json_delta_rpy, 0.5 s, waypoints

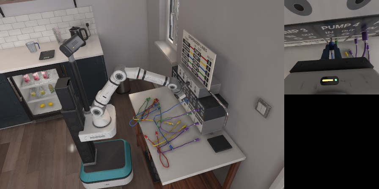R 747 -108 974, 51 8 -86, 15 -99 0, 15. Base. Camera 333 -1244 1997, 6 78 -63, 99 -12 -6

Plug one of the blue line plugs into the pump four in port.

{"arm": {"position": {"x": 18.6, "y": 4.3, "z": -1.6}, "grip": 0.00}, "base": {"forward": -0.2, "left": 0.0, "turn_left": 0.0}}
